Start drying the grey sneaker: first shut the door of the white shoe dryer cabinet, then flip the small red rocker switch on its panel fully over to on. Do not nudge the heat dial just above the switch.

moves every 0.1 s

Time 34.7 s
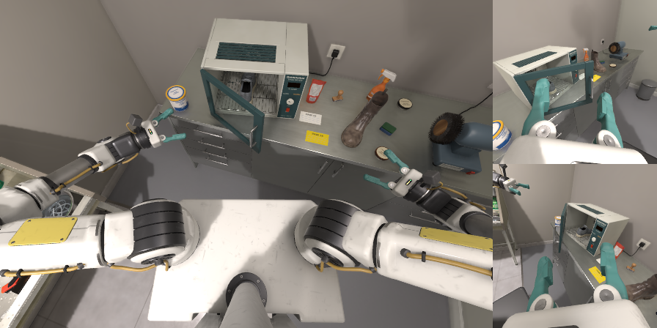C565 R586634311431512572561457566072e586565239 L444634347584509554548535420072e385591253

R498500501500500500460 L499501501500500500460
R497501503499500500460 L502503502499499500460
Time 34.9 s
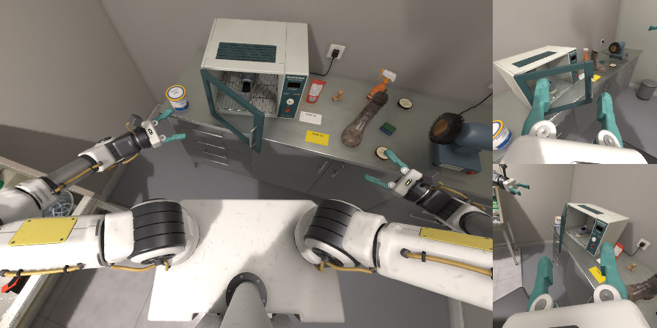C565 R586634311431512572561457566072e586565239 L444634346584509554548535420072e385591253

R494502506499501500460 L507507504497498501460
R489503513498503500500 L516513507494495502500
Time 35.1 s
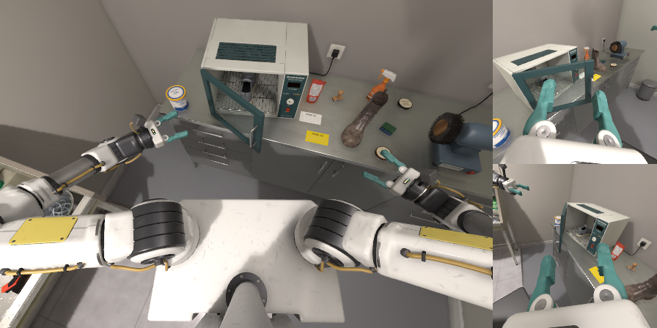C565 R585635312432513572562457566063e587565240 L446635347583510555549534420056e385591253

R485505519497504501460 L527519509491493503460
R480508525495505501463 L534524508488491504468
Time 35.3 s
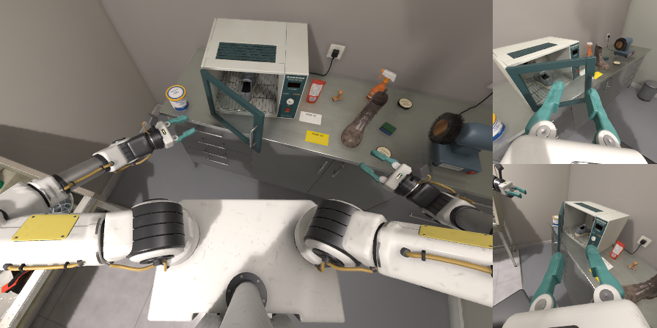C565 R581636317434514574564460565032e587565241 L453640349579517559553529420032e384593255

R477511530494507501500 L537526507486489505500
R476514533494508501500e510509506 L536526506486488506500
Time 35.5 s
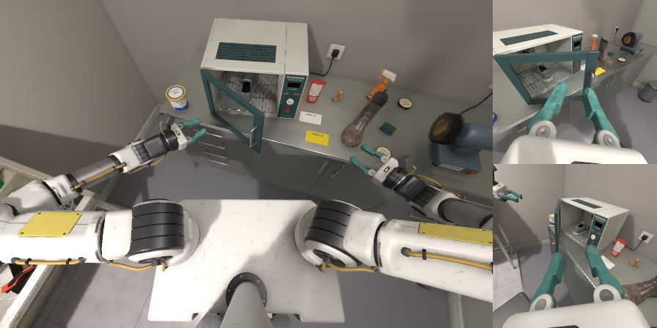C565 R576638323438517576568463563024e587565242 L461645350573526563559523422011e383597258

R476516534494508502500e515517502 L536525506485489506500
R477517534493508502500e519526498 L536523506485489505500
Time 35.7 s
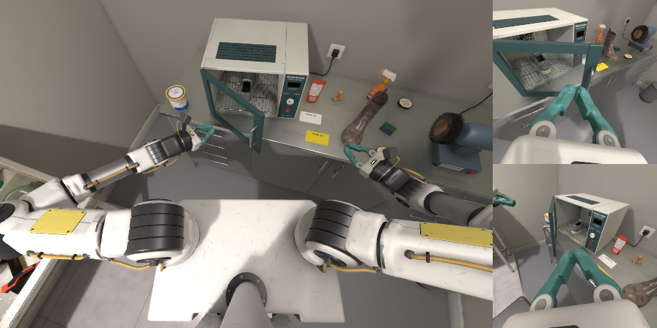C565 R572642330442519579572467561000e590568243 L469650352567535565564517425000e382606262

R478518534493508501500e522534495 L535522506485489505500
R479520534493508501500e524544494 L533520507486488505500
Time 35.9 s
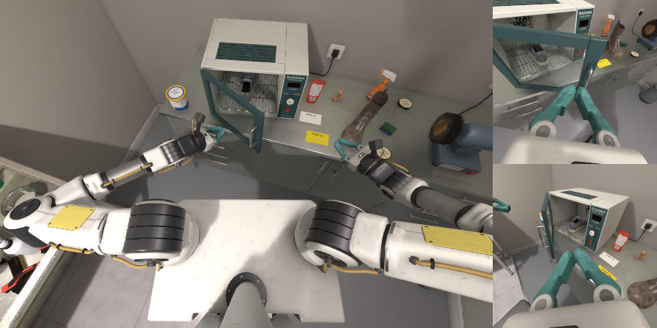C565 R568645336445522580575470559000e595575242 L475654352563542566567513427000e383618268

R480521534493508501500e524554495 L533519508486488506500
R481523533493508501500e521561499 L532517510485489505500e526533558
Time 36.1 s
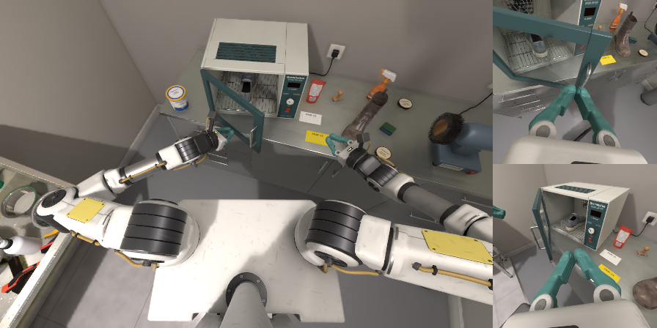C565 R564649343449525582578473557000e600586241 L482658354555551566573509432000e387628277

R482524534493508501500e517567502 L532515512485489505500
R483525534493508502500e510571509 L531512514486488505500
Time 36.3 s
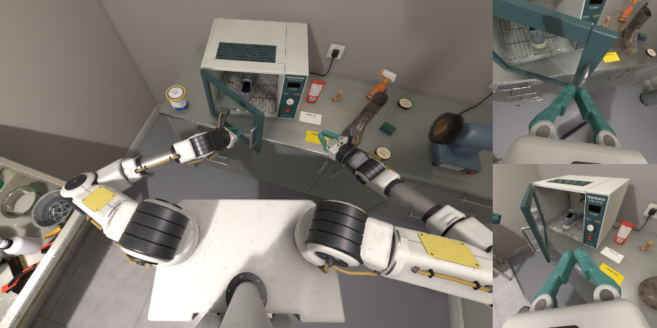C565 R560655351454529584582478553000e604601241 L491662357547562563579504438000e392632288

R483526534493508502500e503571513 L530509516486488505500
R484527533493508501500e498564517 L529505519488490504500
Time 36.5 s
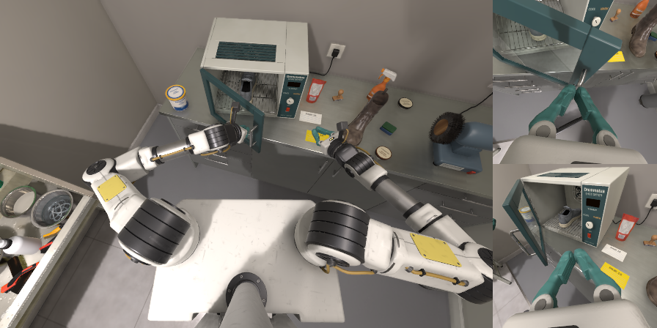C565 R558658356457531585584481550000e604616244 L496662359541568561583501444000e400635300

R484526532494508501500e494552524 L528502522493493502500
R486528532494508501500e492543529 L526501525497494501500
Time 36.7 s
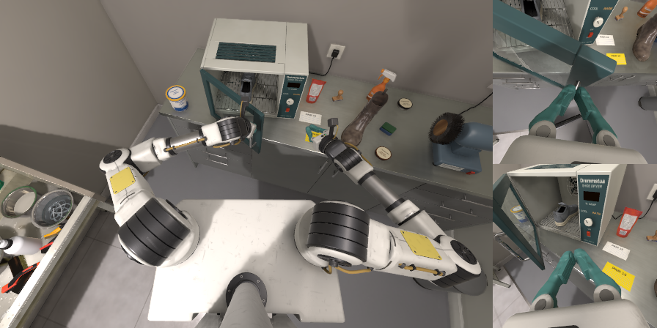C565 R554666364462535586588485545000e603629249 L503663365535573559586500449000e407635308

R487528532493508501500e489538529 L524500526500496500500
R488528532493508501500e485537529 L524500530501496500500
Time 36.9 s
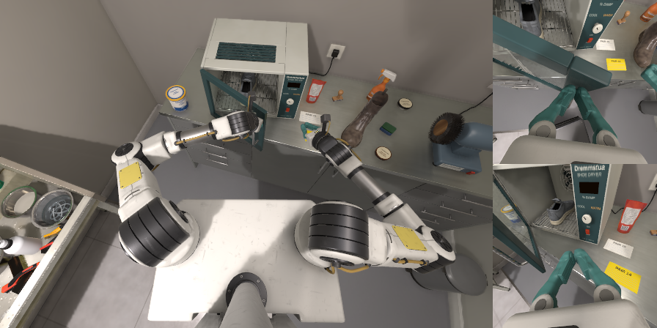C565 R552671371466539586590488541000e601637255 L508663370533573560588500452000e414635313

R488529532494508501500e483534529 L526500536501496500500
R489530532494508501500 L526500540500495499500
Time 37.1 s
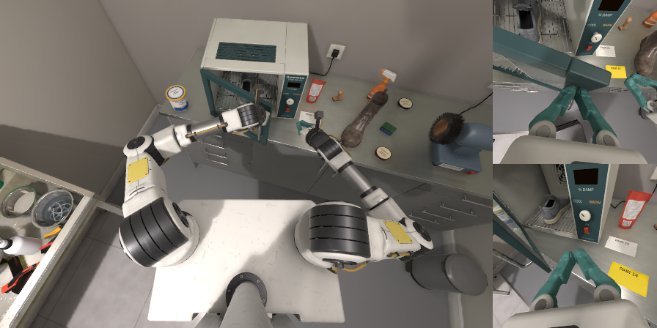C565 R549677378470542586592490537000e597645262 L514663378531574560589500455000e421634318

R489531532493508501500 L525500543501495499500
R490530531493509501500 L522499545501495499500
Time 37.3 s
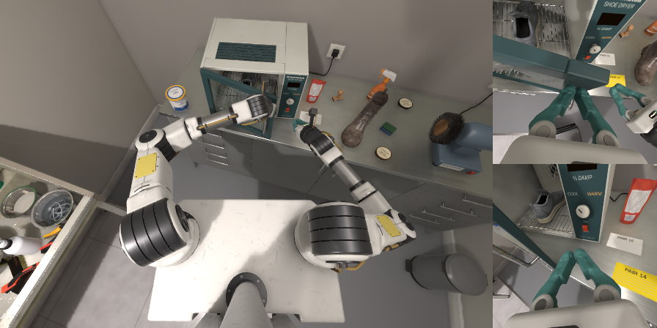C565 R548681383473545585594492534000e593650268 L518663385529574561590500457000e429632322

R491530531494509501500 L519499546501496500500
R493530531494508501500e476516528 L514498545501496500500
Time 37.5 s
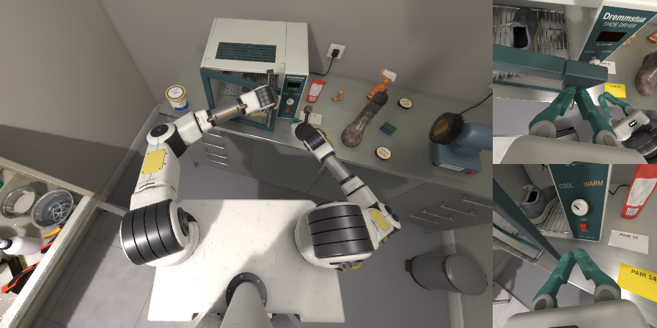C565 R546687389478549584596495528000e588654275 L523664394527574562592500460000e438630325

R493531531494508502500e478510530 L511498545502496499500
R494528528494508501500e484500531 L507499540502496499500
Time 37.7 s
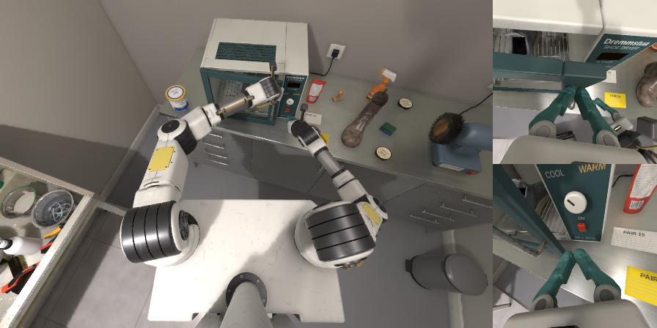C565 R545694396481553583597498523000e582657281 L526664403525574563593500463000e445627327

R496524525495507501500e489494530 L504499531501497499500
R498517519496505501500e494492524 L502499523
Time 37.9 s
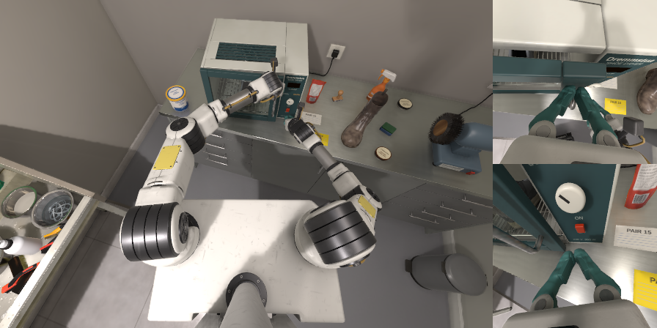C565 R544700403485556581598500518000e580656289 L527664410523575563594499466000e452626328

R499511513498503500500e498493516 L501500521502499499500
R501507510499502500500 L501501522
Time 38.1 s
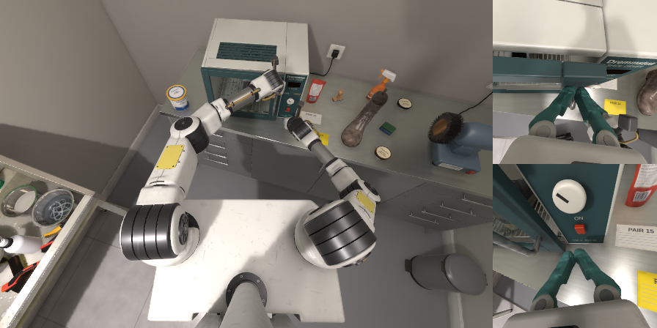C565 R545700406487557581599500516000e580655294 L528664413523575563594499467000e456625330

hold
hold
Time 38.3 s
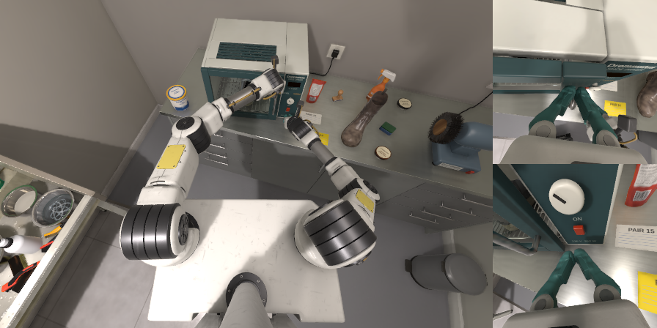C565 R545701406487557581599500515000e579654295 L528664414522574563594499467000e457625330

L500501516
L500501515
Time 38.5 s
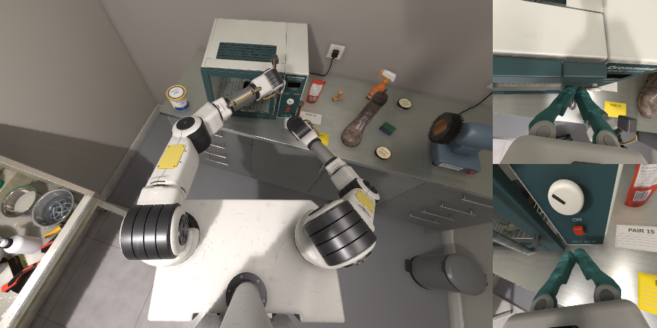C565 R545701406487557581599500515000e579654295 L528664414522574563595499467000e457625329

R500503503
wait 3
R499504504
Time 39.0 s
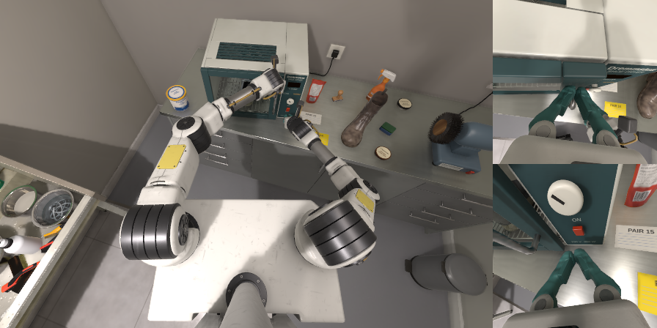C565 R545701406487557581599500515000e579654295 L528664414522574563595499467000e457625329

R499506505
hold
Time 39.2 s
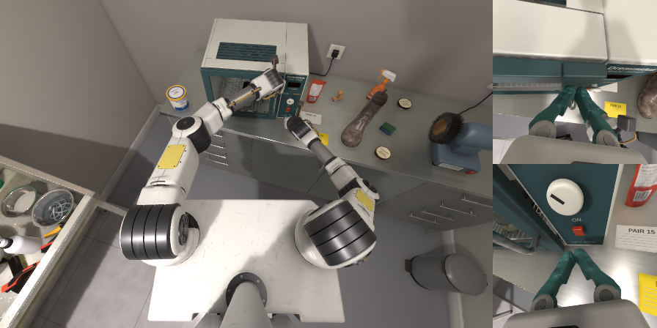C565 R545702407487557581599500515000e579654295 L528664414522574563595499467000e457625329

hold
R500503503
hold
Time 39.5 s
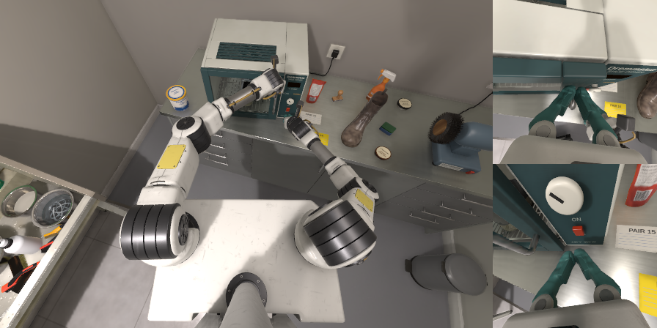C565 R545702407487557581599500515000e579654296 L528664414522574563595499467000e457625329

L500501512
L499501506
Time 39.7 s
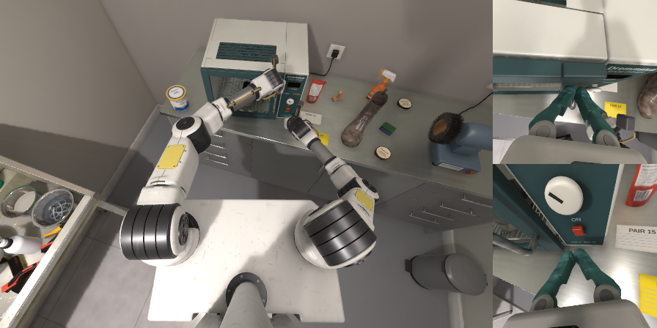C565 R545702407487557581599500515000e578654295 L528664414522574563595499467000e457625329

R500502504 L497500498
R500500507 L493497481
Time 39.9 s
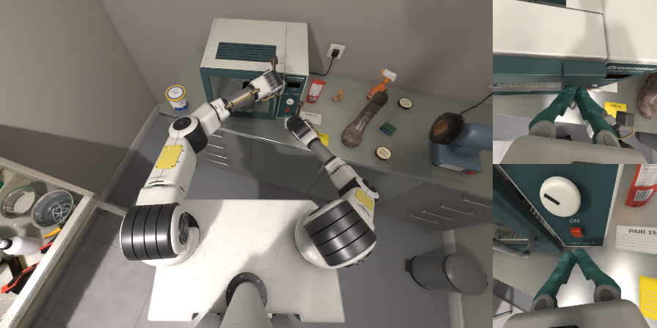C565 R544703406487557581599500515000e578654293 L527664411523574564594500467000e454625327

R501498510 L487494464501501500500
R501497514 L481489457e466509496
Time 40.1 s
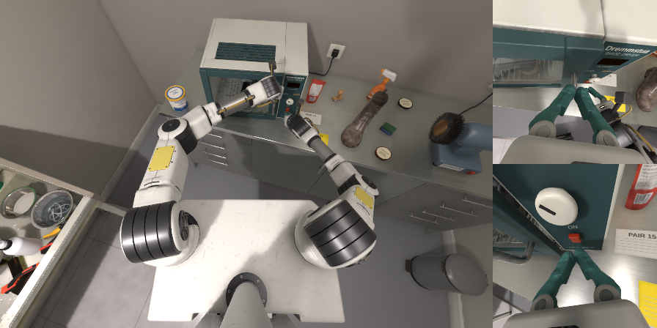C565 R545702409487557581599500516000e577653296 L524662402523573564594500467000e446626327

R500498516 L479487460e470508494
R501500515 L483489471
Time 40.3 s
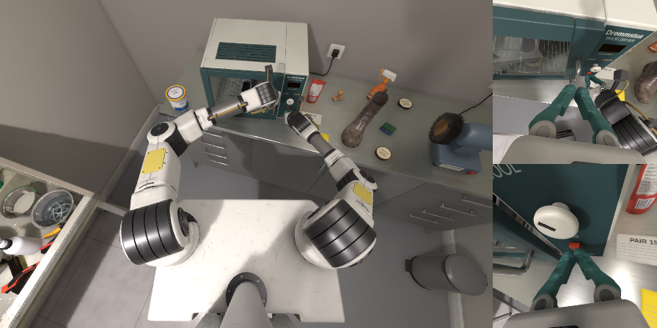C565 R545702413487557581599500516000e576651300 L521659394523573565594500467000e438629326

R501500511 L488493483
R501501508 L494497493
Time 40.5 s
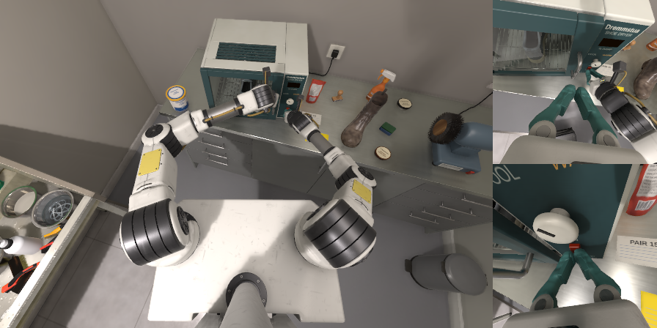C565 R545702414487557581599500516000e576650302 L519658392523573565594500466000e435629326

R501501508
L498502503
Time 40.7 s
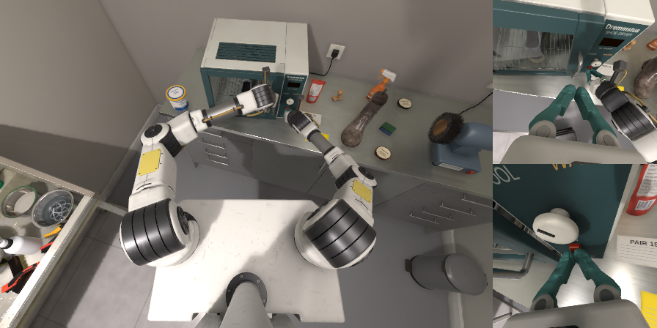C565 R545702414487558581599500516000e576649302 L519658391523573565594500466000e435629326

hold
R501501507 L498502502500500500540
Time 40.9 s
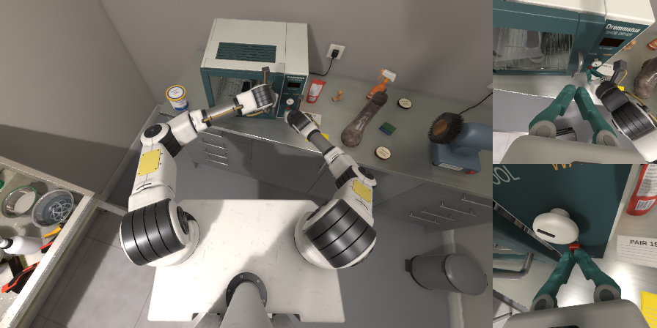C565 R545702414487558581599501516000e576649303 L519658392523573564594500466000e434629326

R500501502 L499502503500500500540
R500501495500500499540 L499502502500500500540
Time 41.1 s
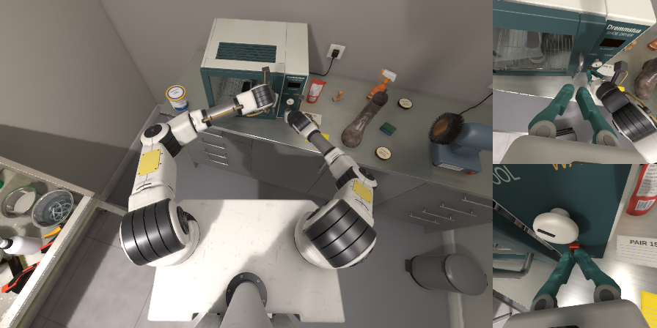C565 R545702413487557581599500515000e576650301 L519658391523573564594500466013e434629325

R501498481500500499540e512508479 L499501501500500500540
R501494466500500500540e518513465 L498500499500500500540
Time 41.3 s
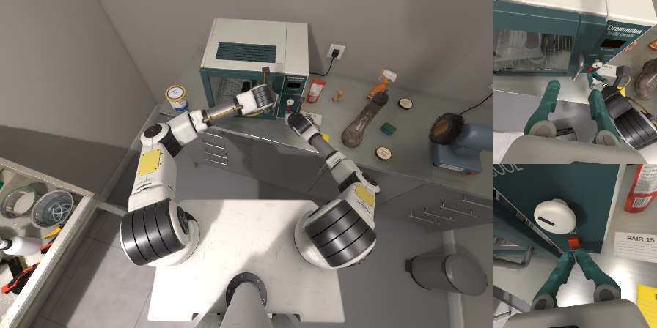C565 R546701408488558581599500515010e578651297 L519658391523573564594500466048e434629324

R504489459500500500540e521510459 L498500498500500500528
R506487461500500500540e520504461 L499500499
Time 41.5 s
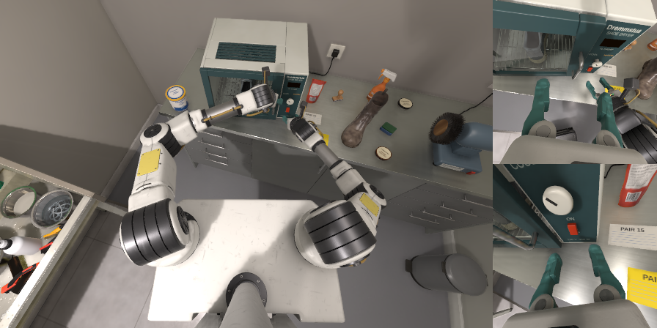C565 R547698400488558581599500515046e582654289 L519658391523573564594500466072e434629325

R506489471500500500531e516499470
R504493482e512497481
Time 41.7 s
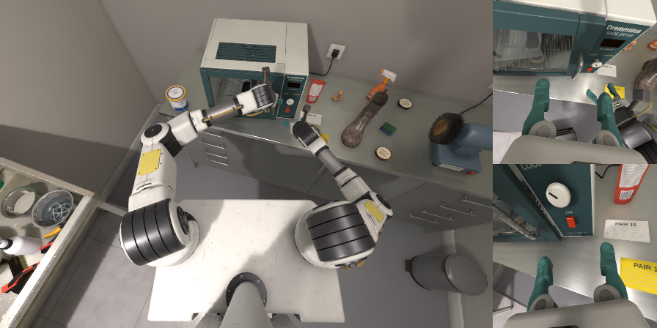C565 R549696394488557581599500515072e585654283 L519658391523573564594500467072e434629325

R502497491e508497490 L498501500
Re505498495
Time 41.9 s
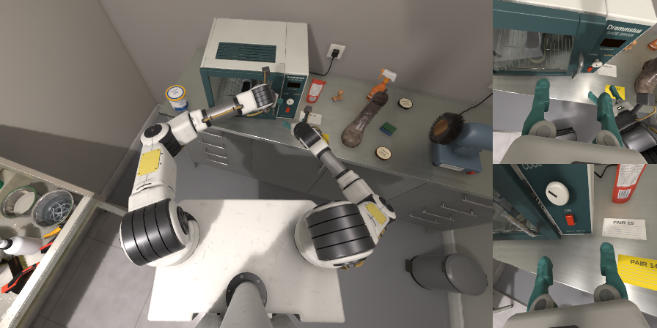C565 R549696393488558581599500515072e586654281 L519658391523573564594500467072e434629325

hold
hold
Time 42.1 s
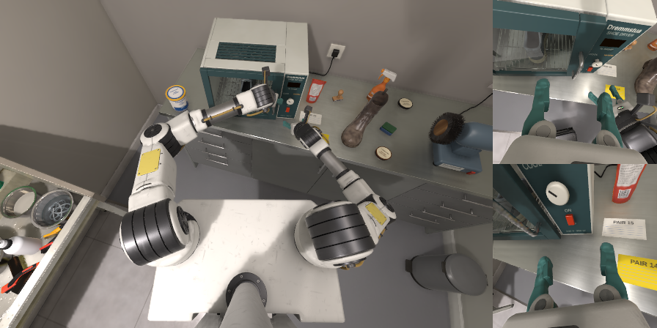C565 R549695393488558581599500515072e586654280 L519658391523573564594500466072e434629325

hold
R499500499
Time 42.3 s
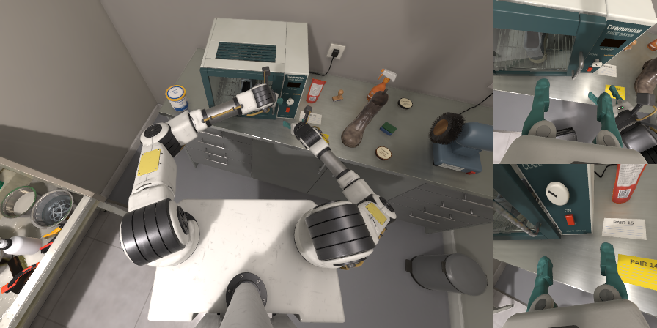C565 R549695393488558581599500515072e586654280 L519658391523573564594500467072e434629325

R499499498
R498498498 L498501500
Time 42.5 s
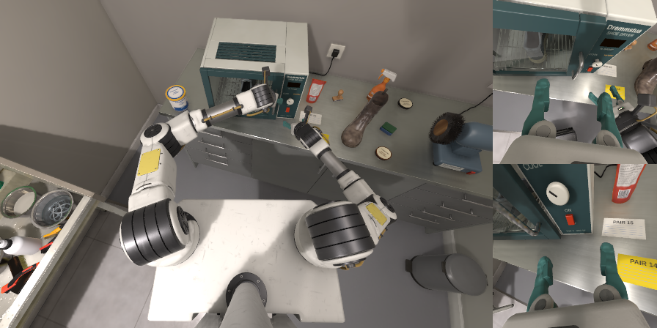C565 R549695392488558581599500515072e586654280 L519658391523573564594500467072e434629325

hold
L498501499
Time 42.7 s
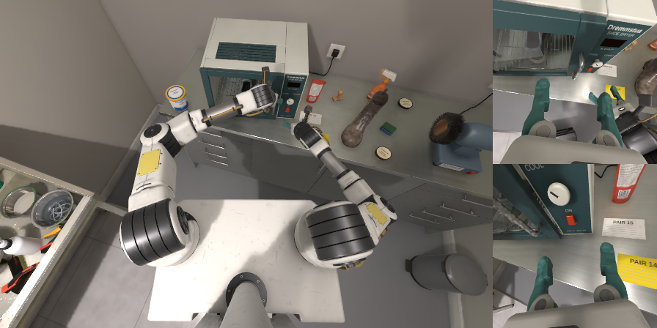C565 R549695392488558581599500515072e586654280 L518658391523573564594500467072e434629325

R499500499
hold
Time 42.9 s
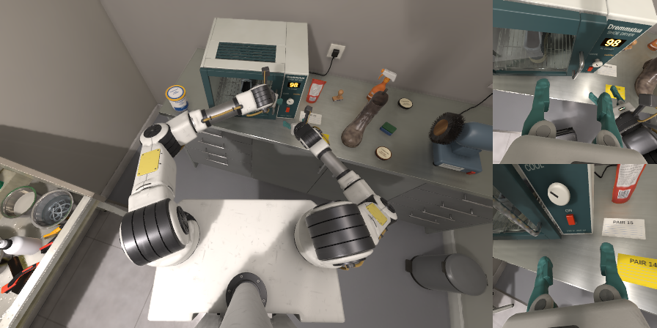C565 R549695392488558581599500515072e586654280 L518658391523573564594500467072e434629325

hold
hold
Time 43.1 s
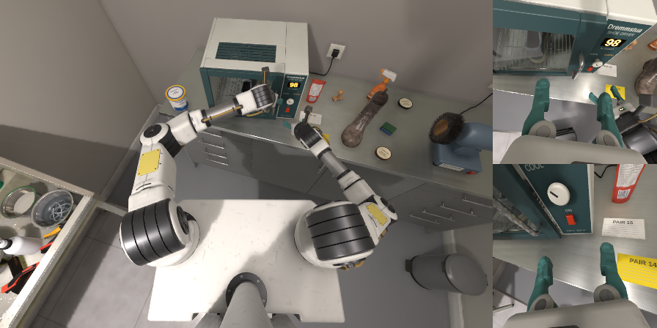C565 R549695392488558581599500515072e586654280 L518658391523573564594500467072e434629325

hold
hold
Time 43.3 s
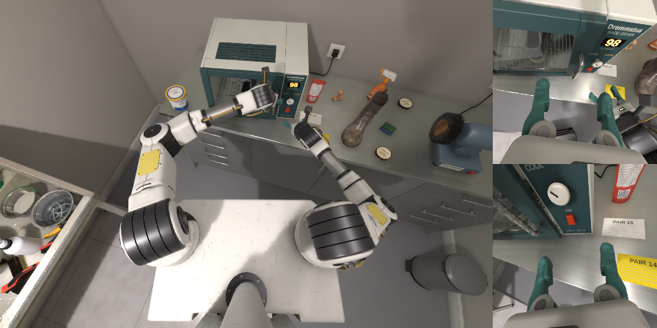C565 R549695392488558581599500515072e586654280 L518658391523573564594500467072e434629325

hold
hold
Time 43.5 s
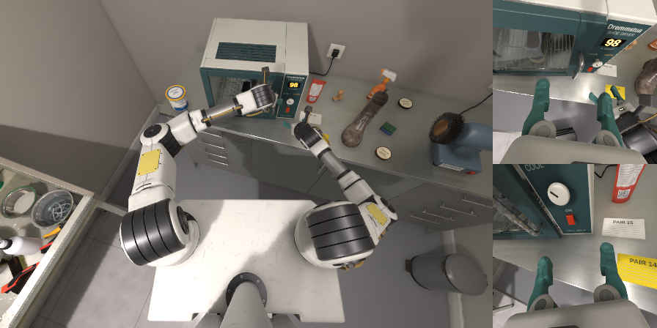C565 R549695392488558581599500515072e586654280 L518658391523573564594500467072e434629325

hold
hold
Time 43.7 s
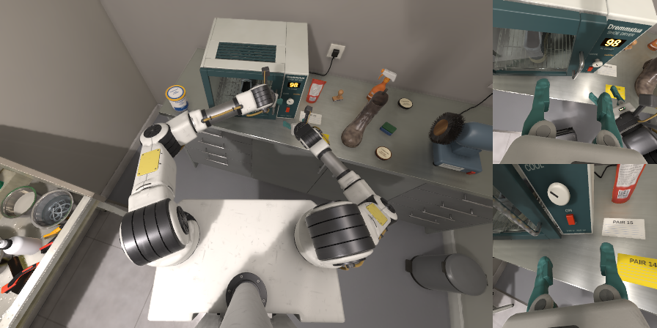C565 R549695392488558581599500515072e586654280 L518658391523573564594500467072e434629325

hold
hold
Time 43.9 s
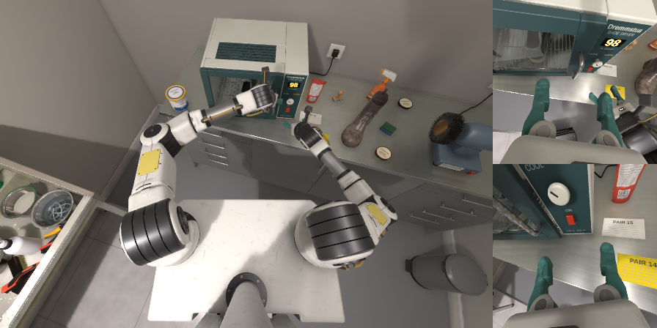C565 R549695392488558581599500515072e586654280 L518658391523573564594500467072e434629325

hold
hold
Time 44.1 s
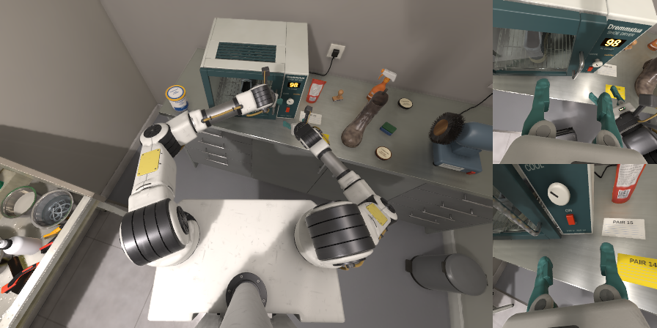C565 R549695392488558581599500515072e586654280 L518658391523573564594500467072e434629325

done
